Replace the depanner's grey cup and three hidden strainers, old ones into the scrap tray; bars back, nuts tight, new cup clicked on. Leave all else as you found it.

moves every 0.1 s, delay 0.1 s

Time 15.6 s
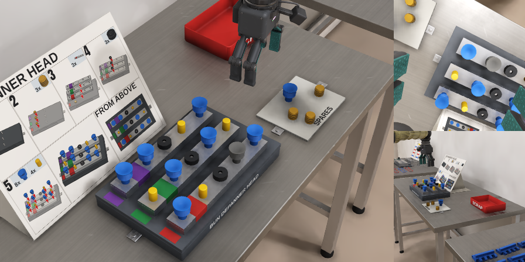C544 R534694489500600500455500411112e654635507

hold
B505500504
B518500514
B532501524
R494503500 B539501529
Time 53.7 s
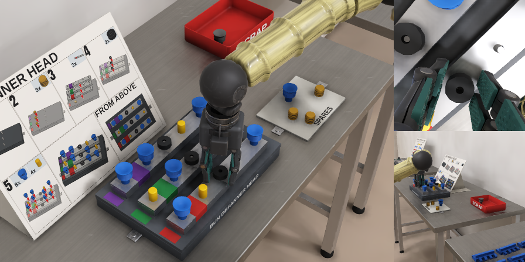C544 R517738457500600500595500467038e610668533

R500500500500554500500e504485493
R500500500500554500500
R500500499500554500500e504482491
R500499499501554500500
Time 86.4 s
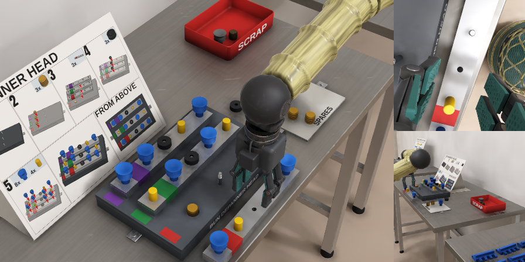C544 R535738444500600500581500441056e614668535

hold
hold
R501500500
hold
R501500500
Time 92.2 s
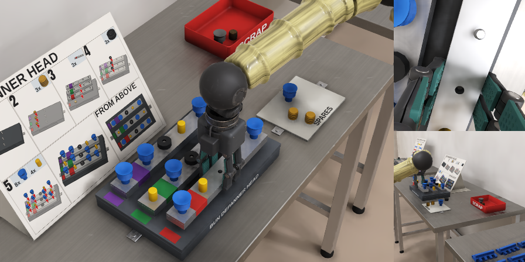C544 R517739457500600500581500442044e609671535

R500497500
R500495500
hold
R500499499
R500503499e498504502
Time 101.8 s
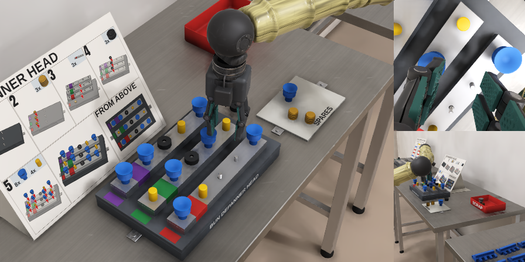C544 R522724486500600499600500493046e627681544

R510502560501467499500e527524513
R510501560501467500500
R510502559501467500500
R510504559501467500500
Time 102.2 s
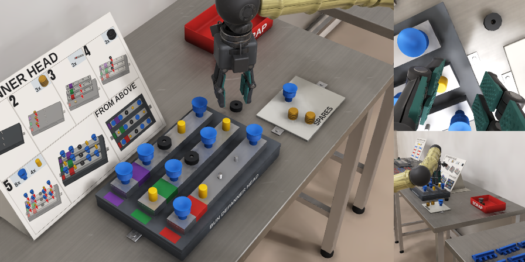C544 R526724512500600499591501541046e639690549

R508516548501473500500
R504535529501484499500e510521506
R501543512501493499500e506519505
R500536503e505515504
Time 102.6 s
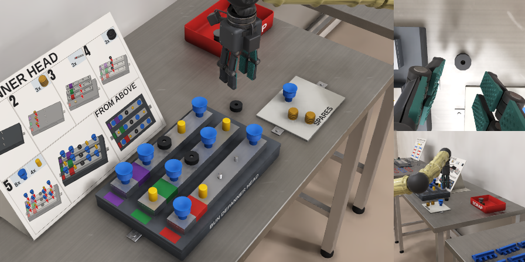C544 R528734526500600499577500563046e645698551

R501521499e503508502
hold
hold
R500500500
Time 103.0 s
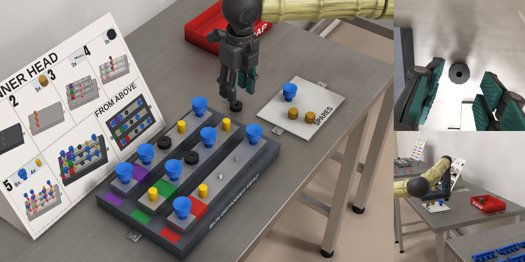C544 R528742526500600500577500564046e645700552

R500500500
R500505499
R500513499
R500519499
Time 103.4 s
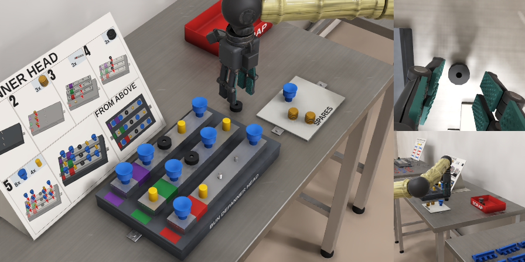C544 R528745526500600500577500564046e645700552

R500520499
R500517499
R500513500
R499508500
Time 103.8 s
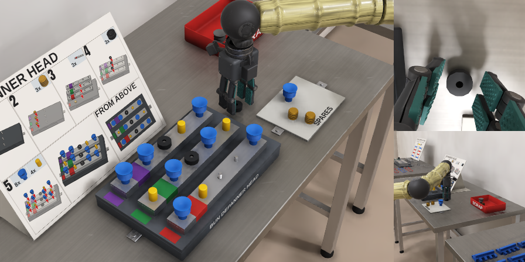C544 R528752526500600500577500564046e646702552

R500504499
hold
hold
hold
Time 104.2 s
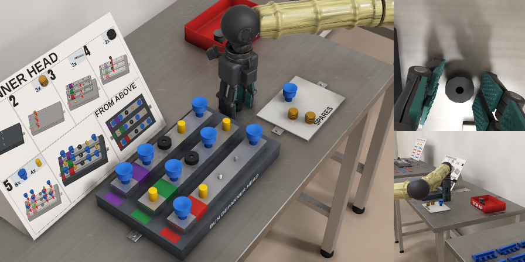C544 R528754526500600500577500564046e646703552

R500499500500499500471
hold
hold
hold
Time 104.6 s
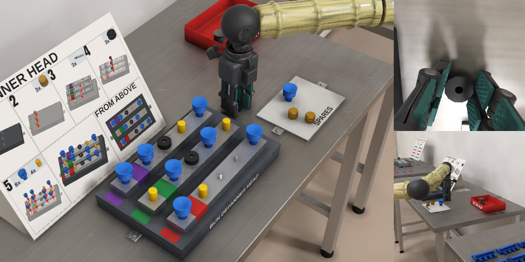C544 R528754526500600500576500565028e646703552

hold
hold
R499492499
R499480499
R500464499e497491498
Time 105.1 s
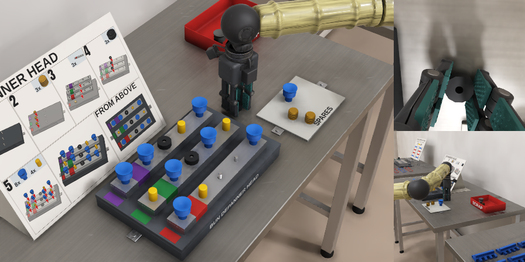C544 R528750526500600500576500565028e646701552

R501452499e496487497
R500449494500498500500e494484496
R497451484500492500500e490482495
R495464470501484499500e484483495
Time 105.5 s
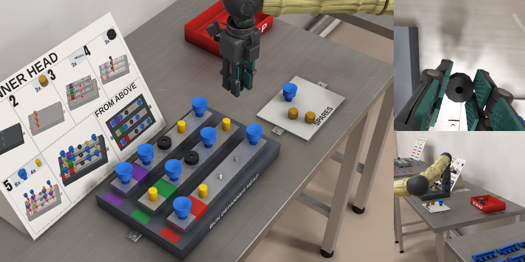C544 R528732525500600500575501567028e643695550

R492482455501475499500e480486495
R491496446500470500500e477490495
R491500444499469500500
R491499443499468500500
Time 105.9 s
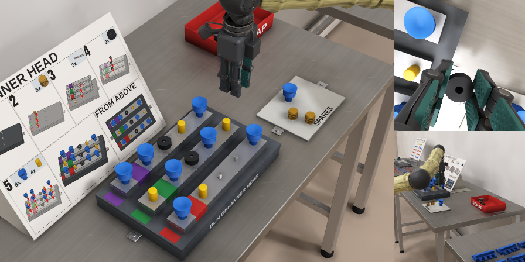C544 R525725502500600501539499592028e634689548

R490499442499468500500e470490492
R490499443499469500500e468491491
R491500444499469500500e466491489
R491500444499468500500e465490487
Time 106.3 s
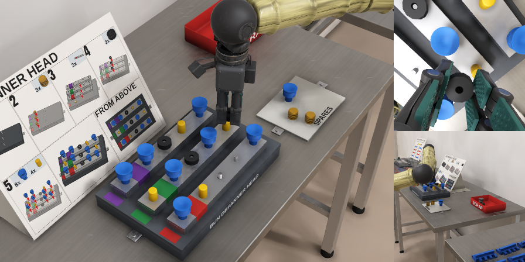C544 R521724481500600501499499600028e620685544

R490499444499468500500e463491485
R492506453500474500500e468496488
R495518469500483500500
R498524485499491500500
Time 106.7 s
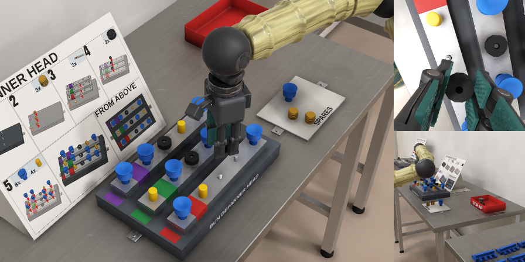C544 R518726460500600501458499591028e607682539

R499521495
R500513499
R500505500
hold
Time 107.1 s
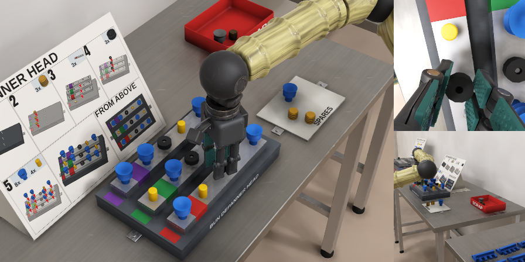C544 R518733457500600500454500589028e606684539

hold
R500504499
R500508499
R500510499
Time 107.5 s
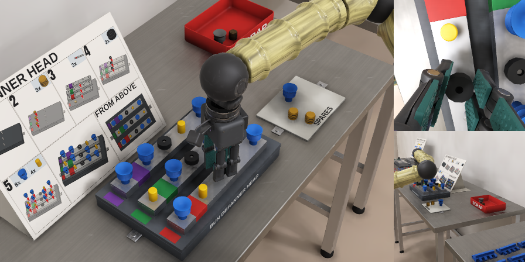C544 R517735457500600500454500589028e606685539

R500509499
R500506499
hold
hold
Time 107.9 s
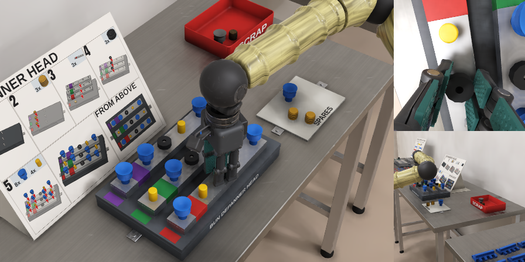C544 R518738457500600500454500589028e606686540

R500501500500522500500e500500500
R500501500500544500500
R500501500500552500500e503489497
R500501500500553500500
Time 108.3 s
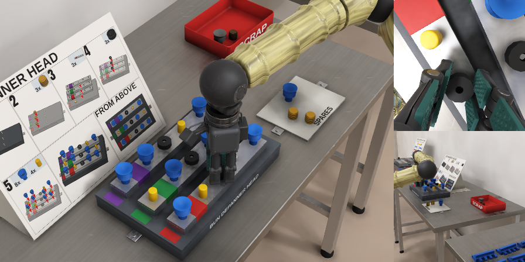C544 R518738457500600500513500599028e606683539

R500501499500553500500e503488496
R500501499501553500500
R500501499500553500500e503488496
R500501499500553501500
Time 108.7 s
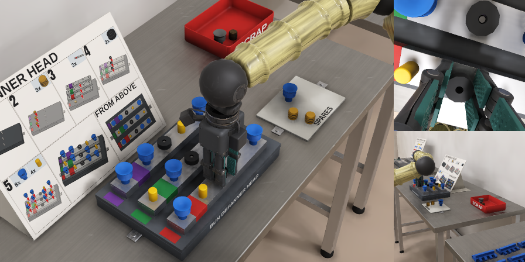C544 R518738457500600500574500568028e608678537

R500501499501553500500e503487495
R500501499501553500500
R500501499500552500500e503487495
R500501499500552500500
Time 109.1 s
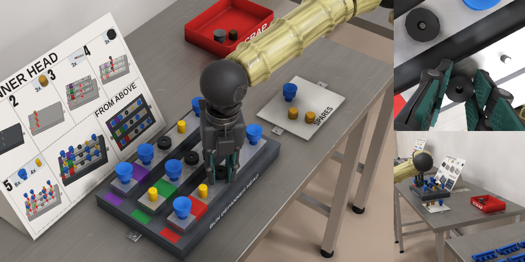C544 R518738457500600500600500495028e610672535

R500501499500553500500e503485493
R500501499500553500500
R499501499500552500500e502485492
R499501499501553500500
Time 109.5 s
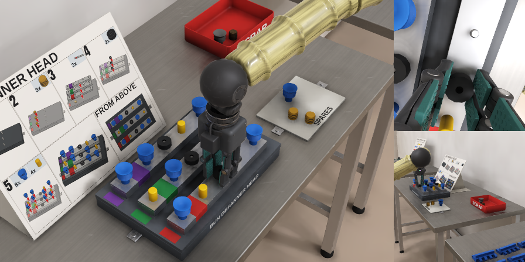C544 R518738457500600500559500419028e611665532

R499501499500553500500e503483491
R499501499500553500500e503484491
R500501499501554500500
R499501499501555500500e503479487
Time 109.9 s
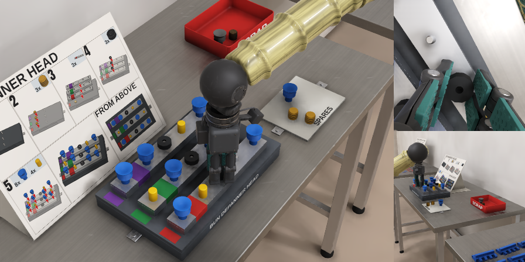C544 R518738457500600500493500400028e613656527

R499501499500555500500
R499501498500555500500e503478484
R499501498501555500500e503477483
R499501498500555500500
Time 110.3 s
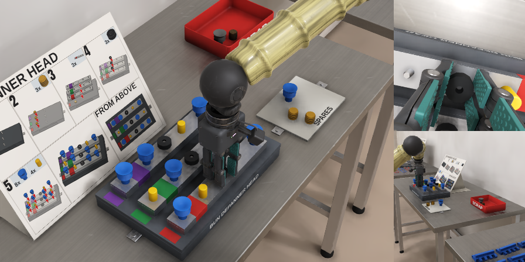C544 R518738457500600500416500446028e615647521

R499501498500556500500e503473478
R499501498501558500500e503473476
R499501498500558500500
R499501498500552500500e502472471
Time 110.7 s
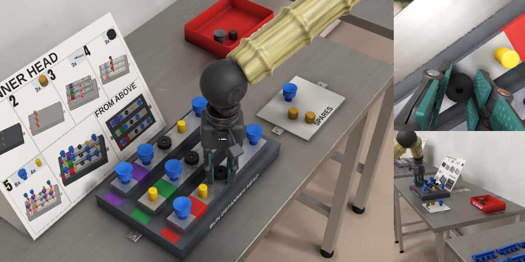C544 R518738458500600499404500528027e616636511

R499501498501532500500
hold
R499501498500501500500
hold
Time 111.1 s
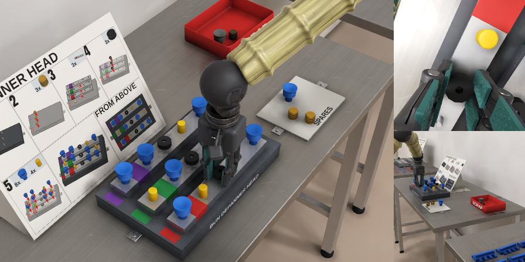C544 R518738458500600500411500545027e617631505

R499501498500499500510
hold
hold
hold
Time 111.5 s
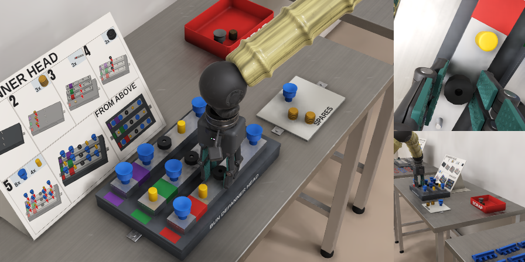C544 R517738457500600500411500545038e616631505

R501499500500495500500e501505506
R500499500500474500500e500516518
R500499501500453500500
R500499501500444500500e497528528
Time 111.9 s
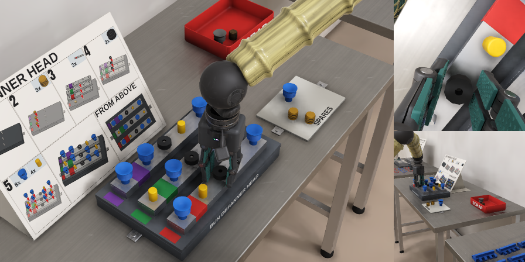C544 R517738457500600500400500509038e616636511

R500499499500444500500
R500501500500445499500e496528524
R500501500500445499500
R500501500500445500500e496525519
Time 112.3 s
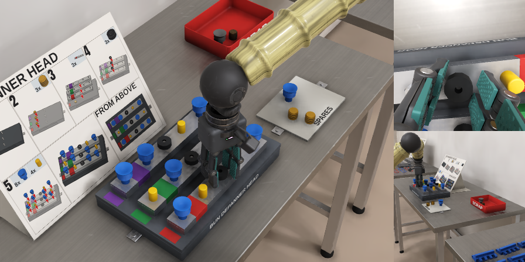C544 R517738457500600500427500432038e614648522

R500500499500445500500
R500500500500446500500e496523515
R500500500500447500500
R500500500500447499500e496521512
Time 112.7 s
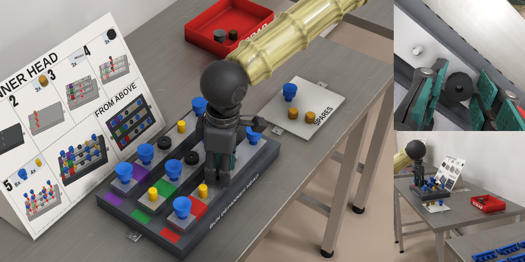C544 R518738458500600500509500400038e613658528

R500500499500447499500
R500501499500448500500e495519510
R500500500500448500500
R500500500500447500500e496518509
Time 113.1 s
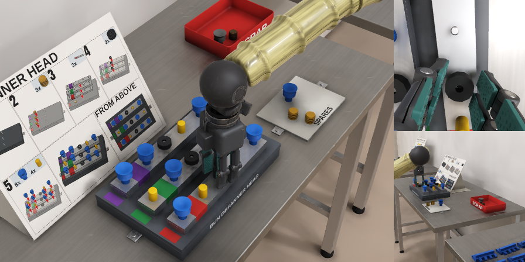C544 R518738457500600500570500429038e611665532

R500500499500447500500
R500500500500448500500e496517507
R500500500500447500500
R500501500500447499500e496515506
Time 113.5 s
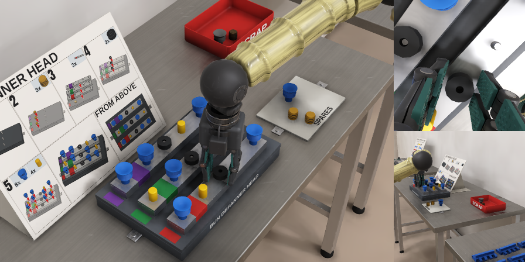C544 R518738457500600500600500501038e609673535

R500500499500447500500
R500500499500448500500e496515505
R500499500500448500500
R500500500500447500500e497514505
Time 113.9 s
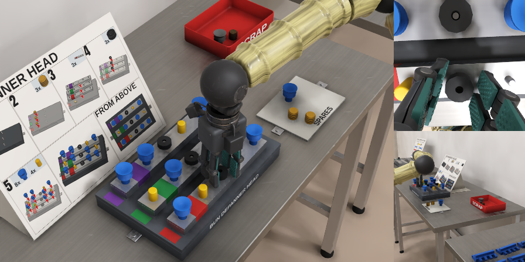C544 R517738457500600500570500572038e608678537

R500500500500447500500
R500500500500447500500e496514504
R500500499500454499500
R500501499500474500500
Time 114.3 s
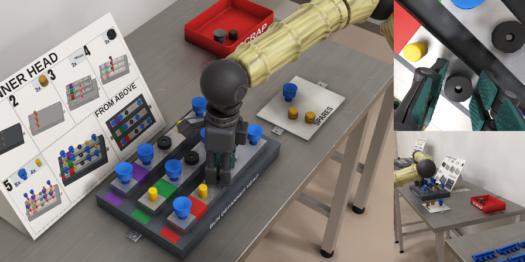C544 R518738457500600500501500600038e606684539

R500500499500492500479
hold
hold
hold
hold
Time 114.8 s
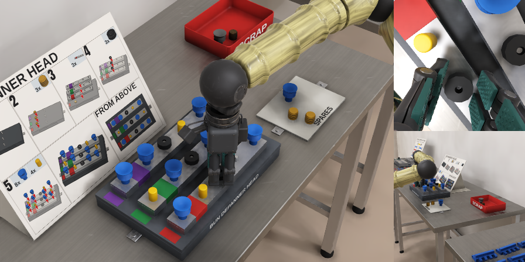C544 R518738457500600500494500600038e606684539

hold
hold
hold
R500500500501506500500
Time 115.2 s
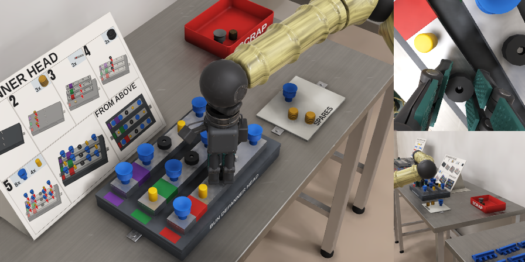C544 R518738457500600500494500600028e606684539

R500500500501526500500e501496499
R500500500500545500500
R500500500500552500500e504488497
R500500500501553500500
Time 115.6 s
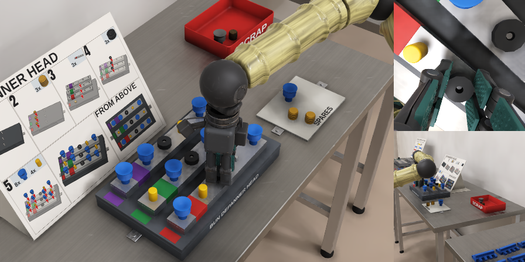C544 R518738457500600500548500588028e607680538

R500500500501553500500e503488496
R500500500500553500500
R500500500500553500500e503486495
R500500500501553500500
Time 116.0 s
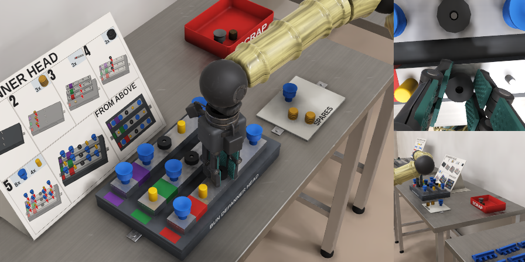C544 R518738457500600499596500527028e609675536

R500500500501552500500e503485494
R500500500501552500500
R500500500501553500500e503485493
R500500500501553500500
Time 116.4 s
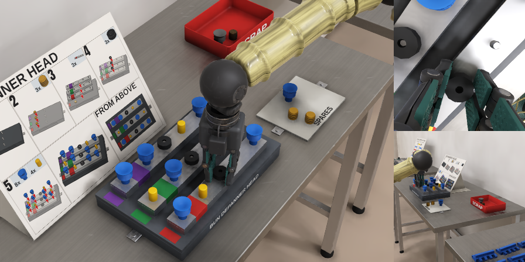C544 R518738457500600500587500451028e611668534

R500500500501553500500e503484492
R500500500501553500500
R500500500501553500500e503482490
R500500499501553500500
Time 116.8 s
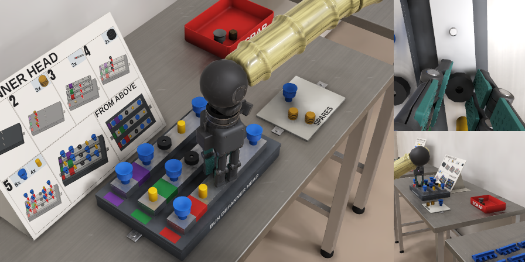C544 R518738457500600500536500407028e612661530

R500500499501553500500e503480488
R500500499501553500500
R500500499500554500500e503479486
R500500499500555500500
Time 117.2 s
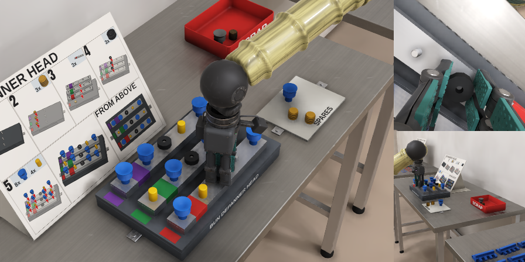C544 R518738457500600500458500409028e614652525

R500500499500555500500e503477483
R500500499500556500500e503477482
R500500499500556500500e502475479
R500500499500556500500e502474476
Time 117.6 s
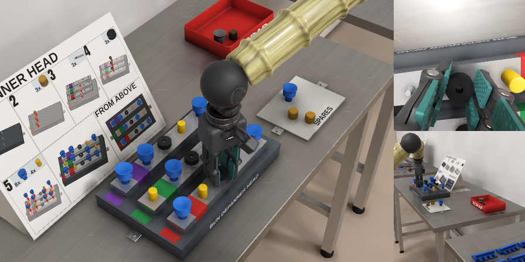C544 R518738457500600500402500481028e616642517

R500500499500556500500e502473473
R500500499500549500500
R500500499500527500500
Re499497496
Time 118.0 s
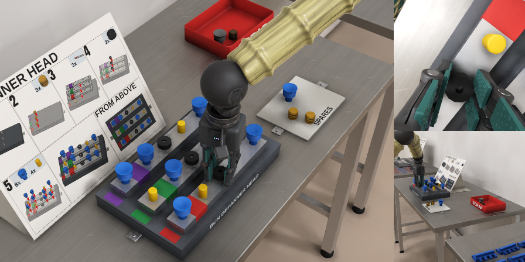C544 R518738458500600500410500545028e617632507

hold
hold
R500500499500500500510
R500500499500500500509
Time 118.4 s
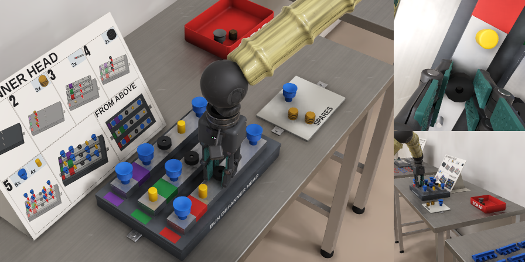C544 R518738458500600500411500545028e617632507

hold
hold
R499499499500490500500
R499499499500468500500e498518518
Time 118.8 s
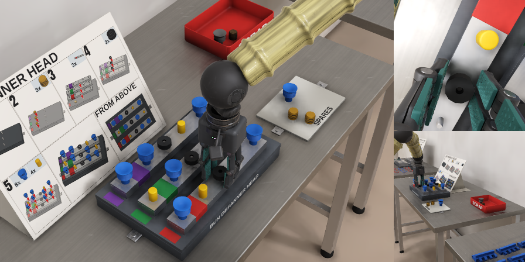C544 R518738457500600500408500540037e616633508

R500500500500451499500e497528527
R500501502500445500500
R500501501500444500500e496527524
R500500499500444500500e495527523
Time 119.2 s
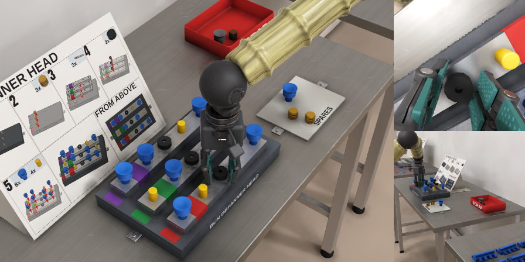C544 R517738458500600500403500474037e615644519

R500501500500445500500e495526520
R500500500500445500500
R500500499500445500500e495522514
R500500499500446500500e495523514
